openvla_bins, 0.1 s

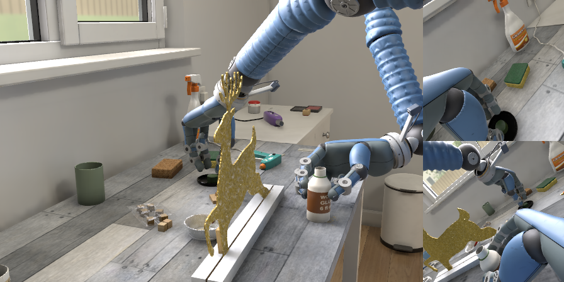R 249 109 1070, -56 56 -61, -78 -13 61, 43, tips 27 40 198, 41 108 199, 11 109 198, -19 69 90. L 0 66 1327, 0 97 25, 72 17 -67, 36, tips 26 -44 198, 42 -105 200, 11 -105 199, -18 -65 99. Camera 441, -1 -97 -24

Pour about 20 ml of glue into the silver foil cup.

128 128 128 128 128 128 47 128 128 128 128 128 128 128 128 128 128 128 128 113 116 126 135 128 134 58 128 128 128 128 128 128 128 128 128 128 129 130
